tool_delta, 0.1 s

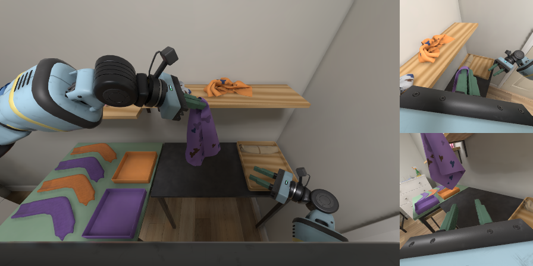R 224 485 293, -79 14 59, 60 3 80, 40. L 1 197 344, 77 47 44, 30 33 -89, 2. Base. Head 0 42. Camera 679, 0 67 74, 100 0 0

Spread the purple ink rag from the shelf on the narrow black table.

R511498508505506499500 L504499495494502503501 B500500500
